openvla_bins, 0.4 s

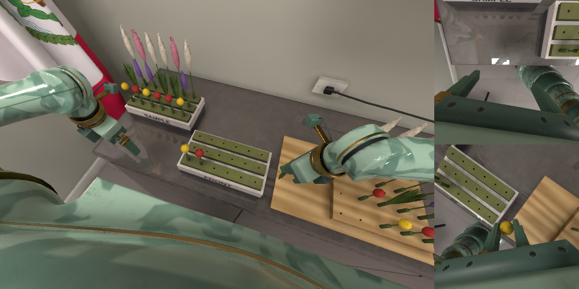R 198 59 469, -16 21 97, 88 -42 23, 27. L -284 -9 511, 3 45 89, 85 46 -27, 110. Base. Camera 640, 0 -50 -86

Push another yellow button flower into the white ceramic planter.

54 118 139 129 102 82 50 128 128 128 128 128 128 255 128 128 128
